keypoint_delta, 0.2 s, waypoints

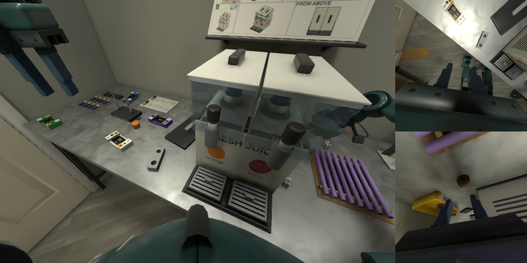R 405 363 391, -46 84 29, -53 1 -85, 43. L -277 108 251, 0 100 2, 100 0 0, 40. Base. Head 0 41. Camera 428, 0 66 75, 100 0 0

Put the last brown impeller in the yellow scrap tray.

R501504483508499511492499494 L500500500 B500500500 E500500
